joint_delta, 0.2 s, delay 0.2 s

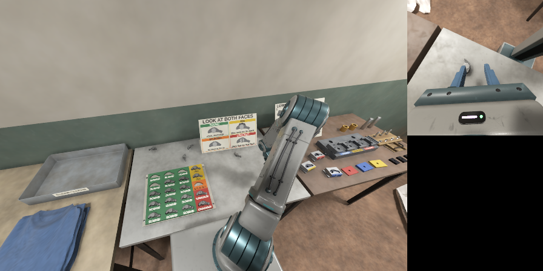R joints 49 47 10 110 -51 55 -30, 298 -366 67, -54 -23 -81, -49 87 7, 42. Torso joints 570. Base. Camera 4 129 787, 71 -18 -68, -24 -97 0

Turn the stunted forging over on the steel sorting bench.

R487536459459487512551500 B500500500
